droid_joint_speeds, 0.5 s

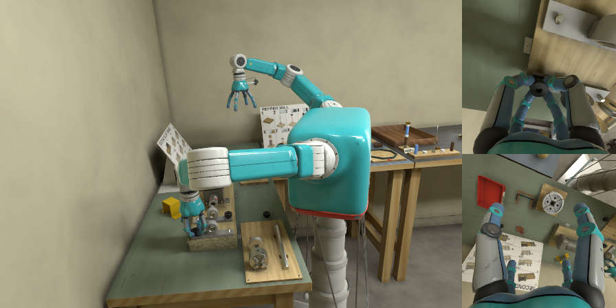R joints 114 66 -80 82 -63 107 134, 467 -280 372, 0 0 -100, 0 100 0, 126, tips 0 -73 123, 72 0 123, 0 72 123, -72 0 123. L joints 87 80 -98 115 -85 67 -45, 405 351 66, -1 0 -100, -9 -100 0, 21, tips 0 19 122, 18 0 123, 0 -16 122, -16 0 123. Torso joints 460. Base. Camera -94 1052 634, 41 -85 -33, -91 -41 -8

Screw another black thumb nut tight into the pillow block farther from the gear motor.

[0.00, 0.00, 0.00, 0.00, 0.00, 0.00, 0.00, 0.00, 0.000, 0.000, 0.000, 0.000, 0.000, 0.000, 0.000, 0.000, 0.000, 0.000, 0.000, 0.000, -0.02, 0.00, 0.03, 0.00, -0.01, 0.02, -0.49, 0.95, 0.000, -0.003, -0.003, -0.005, 0.000, -0.008, 0.000, 0.005, -0.007, 0.003, 0.000, -0.006, 0.000, 0.000, 0.000, 0.000]
